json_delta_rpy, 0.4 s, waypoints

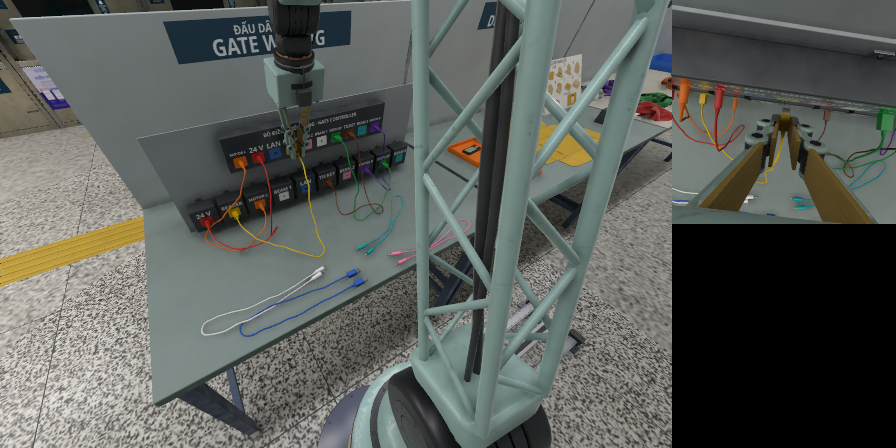R 725 -66 255, 21 0 -98, 2 -100 0, 15. Base. Head -29 44. Camera 51 170 630, 62 -35 -70, -48 -88 0

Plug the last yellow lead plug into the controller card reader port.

{"arm": {"position": {"x": 8.5, "y": -0.6, "z": -0.7}, "rotation": {"roll": -0.1, "pitch": 0.0, "yaw": -0.2}, "grip": 0.00}, "head": {"pan": -0.4, "tilt": -0.1}}
